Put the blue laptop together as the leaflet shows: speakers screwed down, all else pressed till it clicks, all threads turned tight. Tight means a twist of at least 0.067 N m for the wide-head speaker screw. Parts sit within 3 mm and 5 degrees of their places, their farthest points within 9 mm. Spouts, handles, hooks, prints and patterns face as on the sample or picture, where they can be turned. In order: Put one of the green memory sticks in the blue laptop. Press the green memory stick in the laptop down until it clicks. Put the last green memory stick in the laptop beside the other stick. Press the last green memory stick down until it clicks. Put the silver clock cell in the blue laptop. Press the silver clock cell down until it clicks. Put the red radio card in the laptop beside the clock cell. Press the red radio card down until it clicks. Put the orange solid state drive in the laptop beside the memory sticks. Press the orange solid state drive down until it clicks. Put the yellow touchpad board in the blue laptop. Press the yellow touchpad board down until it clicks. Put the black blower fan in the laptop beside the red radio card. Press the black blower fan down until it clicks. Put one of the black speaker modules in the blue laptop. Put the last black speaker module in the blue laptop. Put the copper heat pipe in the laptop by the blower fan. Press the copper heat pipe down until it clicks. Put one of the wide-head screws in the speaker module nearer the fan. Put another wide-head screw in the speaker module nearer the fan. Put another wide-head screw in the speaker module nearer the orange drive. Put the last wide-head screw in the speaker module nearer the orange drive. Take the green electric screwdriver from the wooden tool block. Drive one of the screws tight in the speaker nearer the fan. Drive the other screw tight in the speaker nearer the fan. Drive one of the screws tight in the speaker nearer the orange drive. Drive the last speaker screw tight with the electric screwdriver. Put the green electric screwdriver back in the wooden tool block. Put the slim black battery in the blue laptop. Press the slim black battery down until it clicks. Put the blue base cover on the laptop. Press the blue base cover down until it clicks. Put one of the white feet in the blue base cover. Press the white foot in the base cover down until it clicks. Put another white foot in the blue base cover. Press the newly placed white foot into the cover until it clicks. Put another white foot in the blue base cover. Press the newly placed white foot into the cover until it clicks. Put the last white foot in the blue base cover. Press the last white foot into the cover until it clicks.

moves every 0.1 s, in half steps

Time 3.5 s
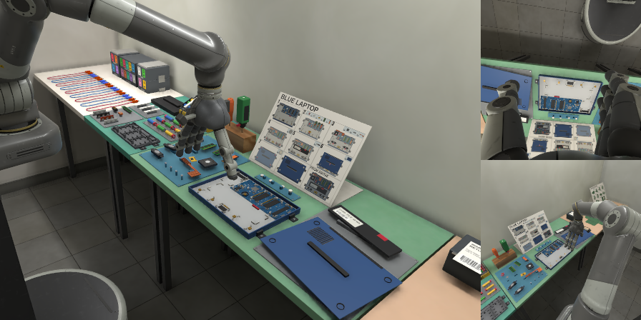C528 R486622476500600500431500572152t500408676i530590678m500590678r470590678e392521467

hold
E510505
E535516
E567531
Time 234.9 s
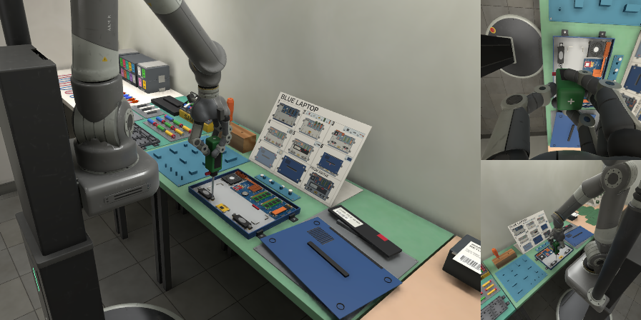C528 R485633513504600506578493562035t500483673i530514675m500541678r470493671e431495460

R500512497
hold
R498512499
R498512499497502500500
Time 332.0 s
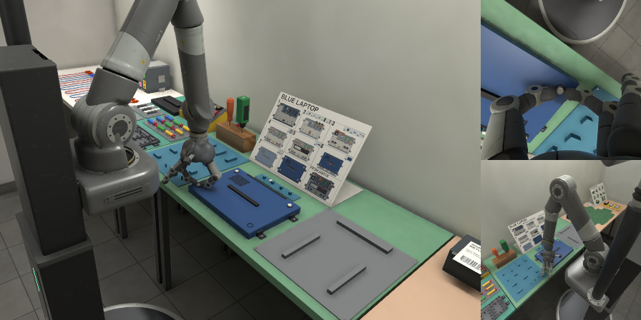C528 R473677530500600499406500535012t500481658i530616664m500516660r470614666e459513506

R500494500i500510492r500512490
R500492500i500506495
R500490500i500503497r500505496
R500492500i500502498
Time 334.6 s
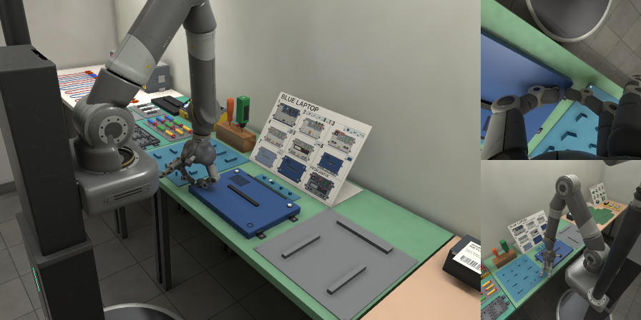C528 R471677531490599505407489535007t500486652i530622659m500516660r470624657e469515499

Rt500489514
R490532503t500488515
R490536503t500487515
Rt500486516
Rt500484517
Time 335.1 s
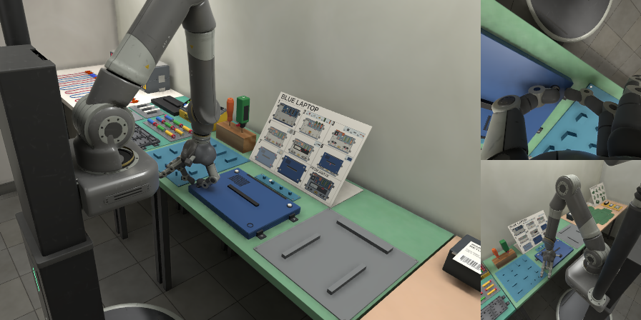C528 R471677531490599505407489535007t500486652i530622659m500516660r470624657e469515500

hold
Rt500483517
R490536503
R490522503t500482516e522518507
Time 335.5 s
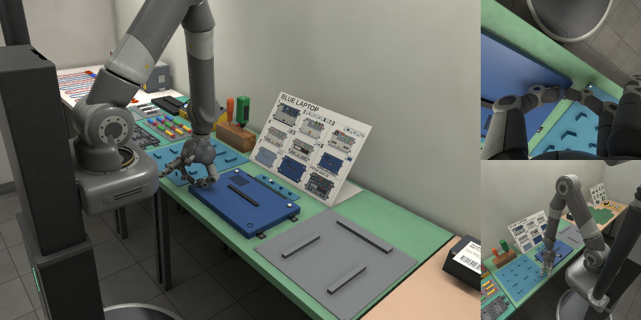C528 R471677531490599505407490535007t500486654i530622659m500516660r470624657e468514500

R490504503e512504494
R493482502t500482514e502490478
R497464500e490480467
R501462498t500489505e486478466
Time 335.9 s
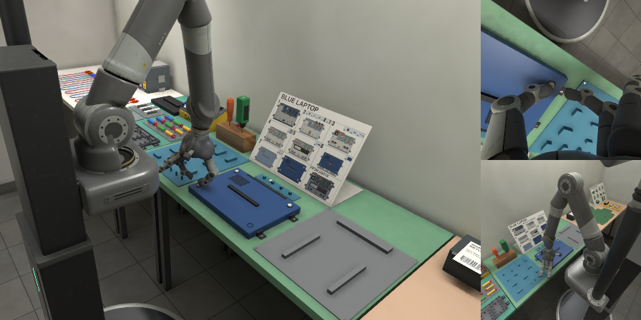C528 R470671532489599504407488535022t500471668i530622659m500516660r470624657e465511495

R500472497t500506494e488484476
R500486500t500512490e496492489
Rt500512490e500498497
hold
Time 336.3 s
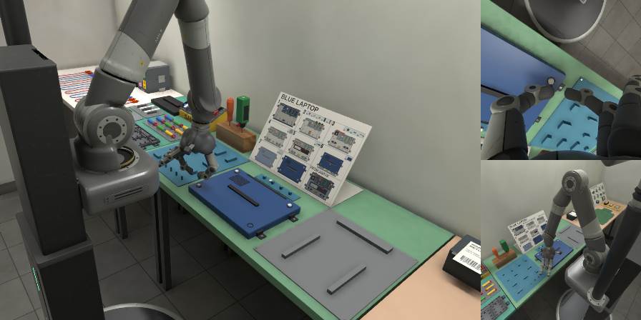C528 R470667532488599504407487535015t500478661i530622659m500516660r470624657e463508492

hold
R521502506500496500500t500500499m500502500
R546504513501490498500
R575508521501484498500
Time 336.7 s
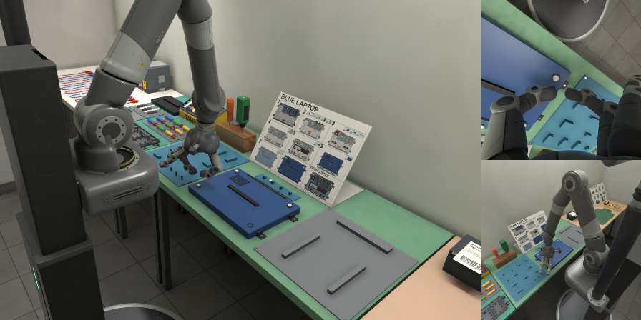C528 R475668533488599504406487531014t500481658i530622659m500517660r470624657e465510492

R598508528500478497500
R611508533498476496500
R615508534499476494500
R615510534501474496500e550540514
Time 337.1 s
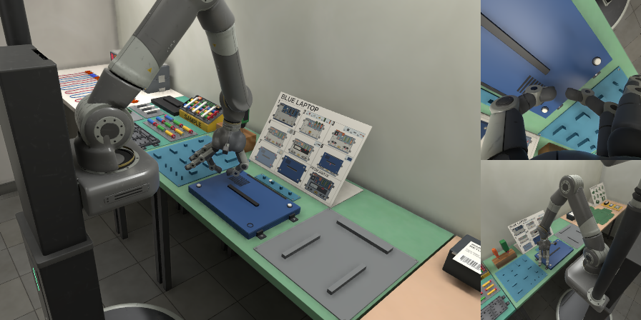C528 R498669540489599502402489514015t500480658i530622659m500518660r470624657e477517494

R615508534501474496500
R615510534501476496500
R612510532499476494500
R602510529499478494500
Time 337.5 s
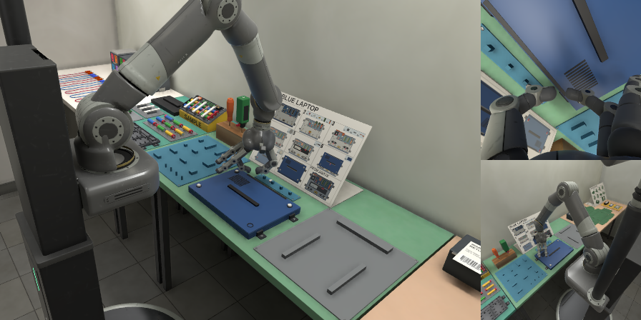C528 R524671547491600500401491494015t500480658i530622659m500518660r470624657e489528496

R584510525501482496500
R559508518500488497500
R537504511500492497500
R518502506
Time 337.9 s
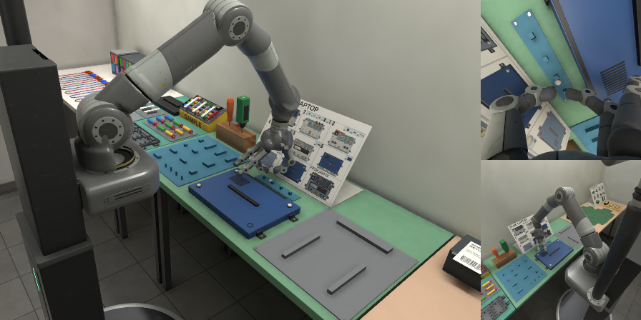C528 R538673551492600499402492484015t500480658i530622659m500518660r470624657e495537498

hold
hold
hold
Rt500513508i500505495m500491503r500502498
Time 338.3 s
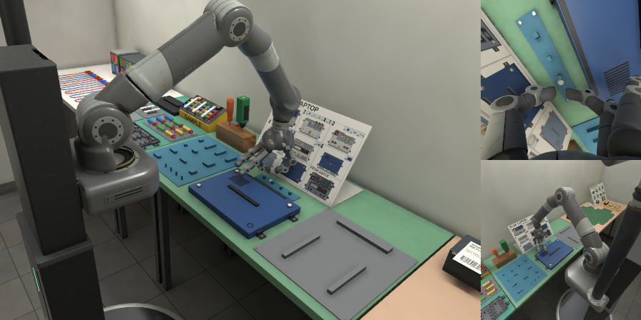C528 R539673551493600499402493483015t500480658i530622659m500518660r470624657e495537498

hold
Rt500512506m500491502
Rt500506504m500490502
Rm500490501
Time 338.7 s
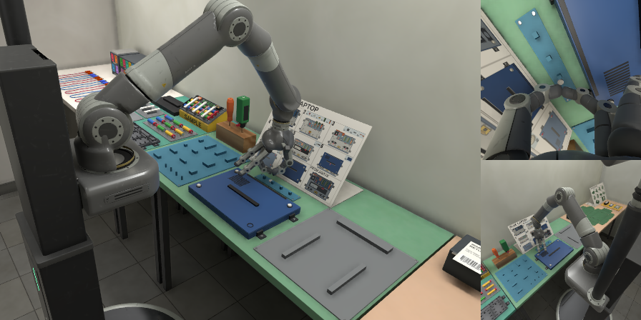C528 R539673551493600499402493483000t500491667i530622659m500511664r470626655e495537498

Rm500490501
Rt500503500m500494502
Rm500497503
Rt500503500m500499504
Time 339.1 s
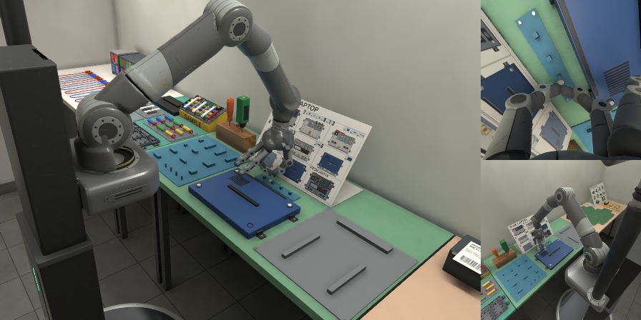C528 R539673551493600499402493483000t500489671i530623659m500508670r470626655e495537498

Rt500500502m500500504
Rt500498503m500501504
Rt500497503m500503504
Rt500494502m500507503
hold
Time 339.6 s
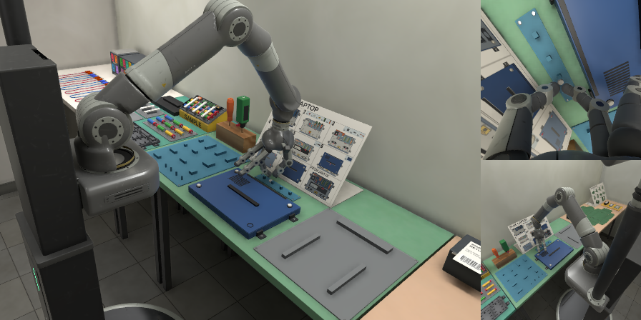C528 R539673551493600499402493483004t500485676i530623659m500513677r470626655e495537498

hold
Rt500498500
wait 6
Rt500504500m500496500
hold
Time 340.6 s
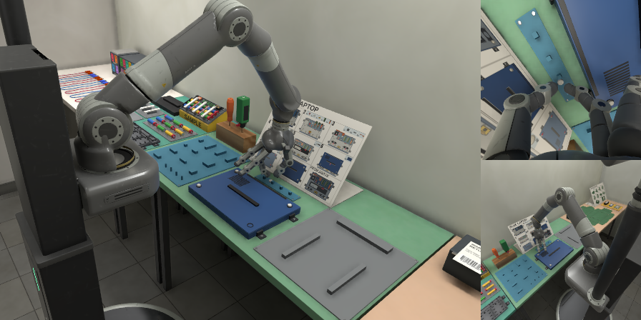C528 R539673551493600499402493483009t500483676i530623659m500515678r470626655e495537498

hold
hold
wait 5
R499508502
R498514503
